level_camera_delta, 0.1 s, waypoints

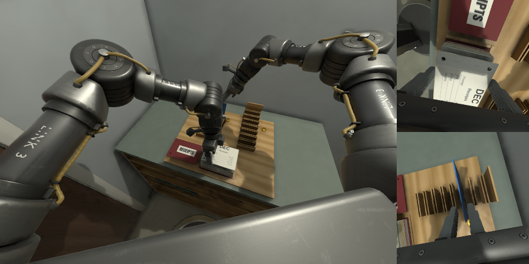R 134 444 591, -41 90 15, 34 0 94, 20. L 67 511 300, 13 99 -5, 34 0 94, 104. Base. Camera 611, 0 78 63, 100 0 0

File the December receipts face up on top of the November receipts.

R499502500 L500501500501500499490 B500500501
